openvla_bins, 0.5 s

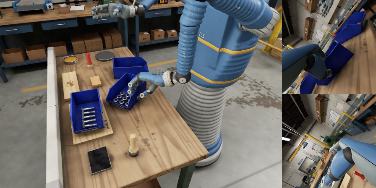R -258 -580 1319, -44 53 -73, -90 -27 35, 154, tips 26 -17 196, 37 167 198, 7 168 200, -22 169 194. L -21 5 1147, -53 72 45, 74 65 -17, 6, tips 27 -61 198, 37 -93 200, 7 -92 200, -22 -94 193. Camera 775, 0 -78 -62

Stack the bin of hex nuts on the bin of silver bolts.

127 128 128 128 128 128 255 128 128 128 128 128 128 128 128 128 128 128 128 127 110 114 128 128 128 1 130 106 118 127 142 123 129 135 125 128 130 128
